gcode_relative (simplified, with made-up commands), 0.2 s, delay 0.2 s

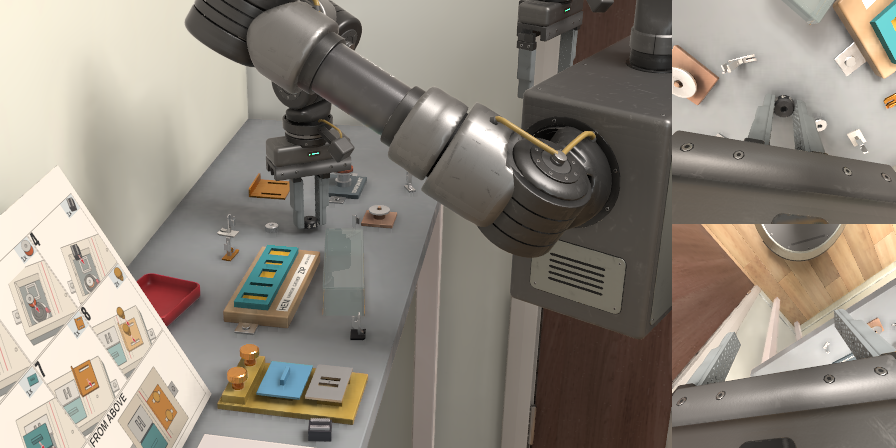R 273 -160 1051, 0 0 -100, 0 100 0, 110. L 481 132 883, 0 -1 -100, 53 85 0, 22. Base. Camera -438 1256 1562, 55 -71 -43, -79 -61 -1

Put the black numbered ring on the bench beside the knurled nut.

T2 G91 G1 X0.5 Y-0.2 Z-0.8 A0.0 B0.0 C0.0 S0.5
